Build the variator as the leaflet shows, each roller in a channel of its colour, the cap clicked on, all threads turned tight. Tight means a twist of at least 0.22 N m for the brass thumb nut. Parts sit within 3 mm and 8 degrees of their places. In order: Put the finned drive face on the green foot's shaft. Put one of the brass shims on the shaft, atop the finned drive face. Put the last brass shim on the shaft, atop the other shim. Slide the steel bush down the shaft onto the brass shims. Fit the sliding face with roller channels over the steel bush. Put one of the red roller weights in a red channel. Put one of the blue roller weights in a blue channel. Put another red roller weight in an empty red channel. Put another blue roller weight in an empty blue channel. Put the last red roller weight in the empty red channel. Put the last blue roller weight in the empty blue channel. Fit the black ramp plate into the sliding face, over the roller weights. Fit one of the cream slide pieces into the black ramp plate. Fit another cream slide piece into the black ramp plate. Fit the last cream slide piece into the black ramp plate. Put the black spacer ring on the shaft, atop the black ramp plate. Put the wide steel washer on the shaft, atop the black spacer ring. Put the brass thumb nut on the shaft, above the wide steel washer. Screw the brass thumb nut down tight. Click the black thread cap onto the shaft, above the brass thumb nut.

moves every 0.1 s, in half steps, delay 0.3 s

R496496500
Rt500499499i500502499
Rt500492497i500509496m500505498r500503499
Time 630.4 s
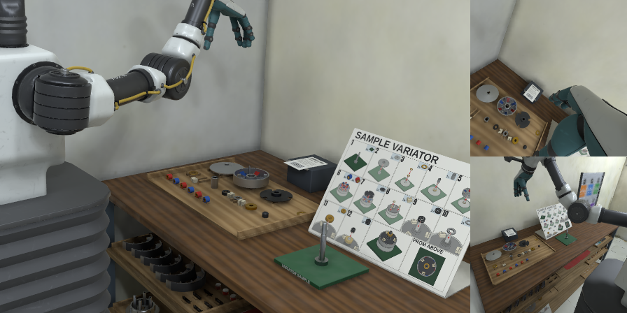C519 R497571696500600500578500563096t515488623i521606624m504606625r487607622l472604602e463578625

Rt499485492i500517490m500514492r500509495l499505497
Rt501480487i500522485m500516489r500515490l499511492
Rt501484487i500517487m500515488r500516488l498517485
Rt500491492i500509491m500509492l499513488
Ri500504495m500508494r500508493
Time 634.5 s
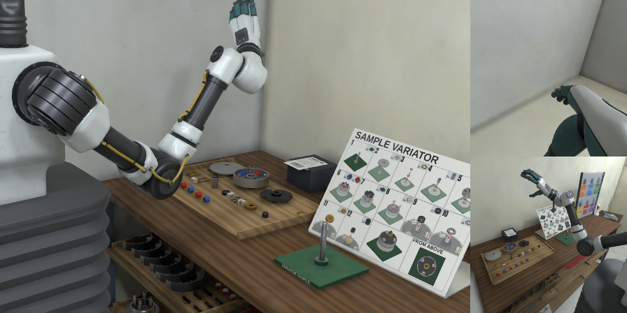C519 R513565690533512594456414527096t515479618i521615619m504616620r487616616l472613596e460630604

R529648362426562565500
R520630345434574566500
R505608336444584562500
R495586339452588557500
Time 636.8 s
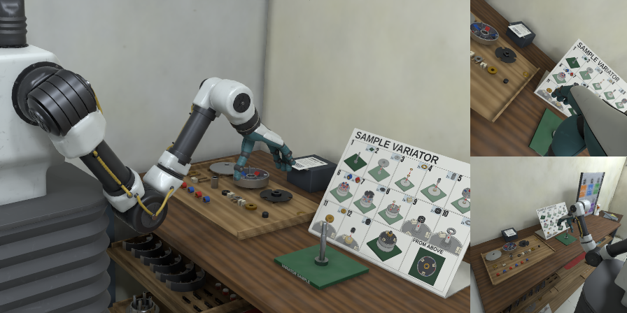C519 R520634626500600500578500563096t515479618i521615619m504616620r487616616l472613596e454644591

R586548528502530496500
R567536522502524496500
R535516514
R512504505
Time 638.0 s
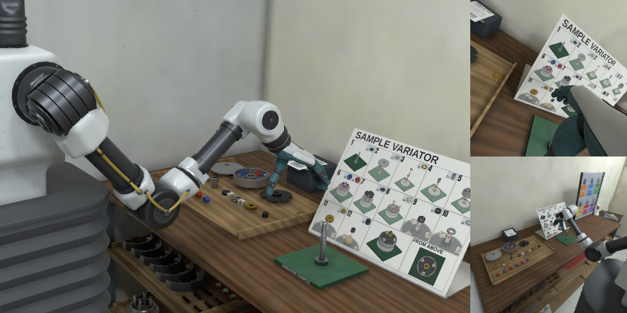C519 R542647633502600501591497542096t515479618i521615619m504616620r487616616l472613596e460641590

B517514551
B520517560
B522519568
B523520574
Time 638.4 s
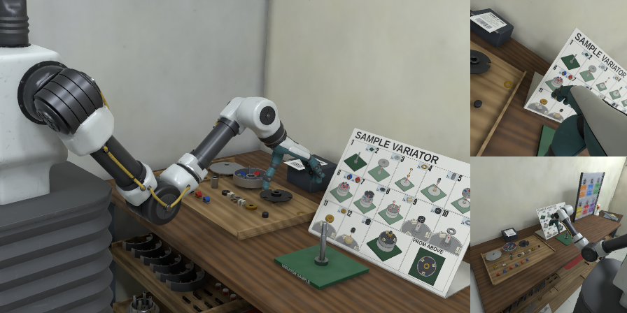C519 R539647646502600502588497548096t515479618i521615619m504616620r487616616l472613596e460641599

B523520575
B524520575
B523520572
R498498500 B521518566
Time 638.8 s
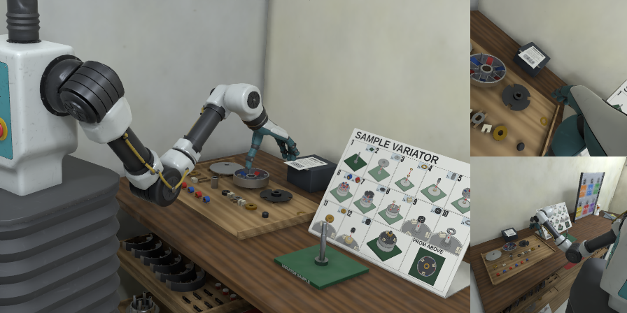C519 R526647687502600502577497564096t515479618i521615619m504616620r487616616l472613596e458641624

B519516559
B516513549
B512510537
B507506523
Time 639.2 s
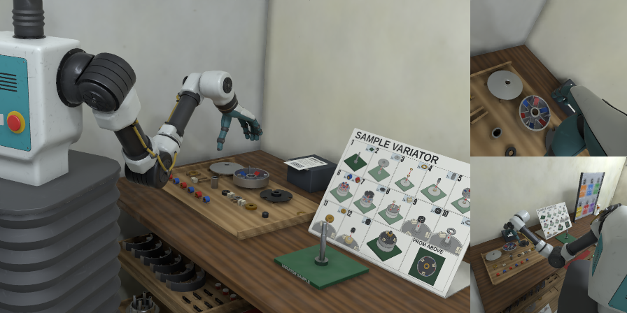C519 R504647726501600502561498579096t515479618i521615619m504616620r487616616l472613596e450641650

B503502510
hold
hold
hold
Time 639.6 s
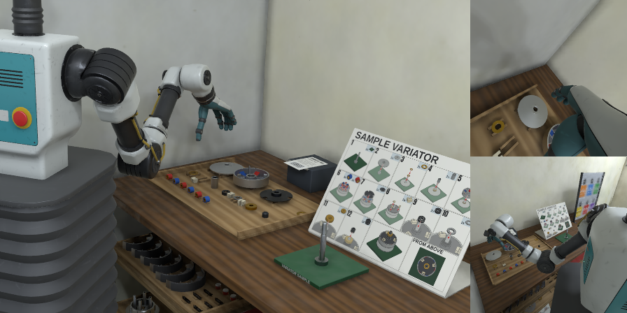C519 R487647745501600502551497586096t515479618i521615619m504616620r487616616l472613596e444641663

hold
hold
hold
hold
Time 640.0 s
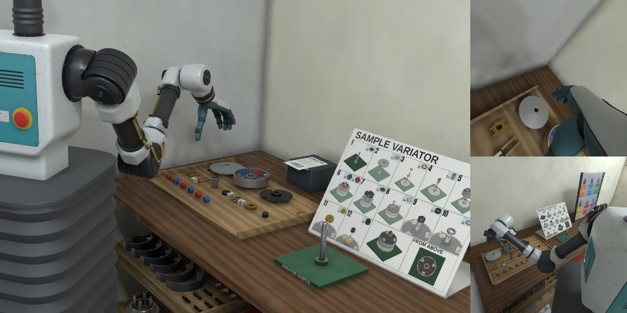C519 R488647744501600503552497586096t515479618i521615619m504616620r487616616l472613596e444641663

hold
R509510513500506500500
R522526532502512498500
R539544553502522498500
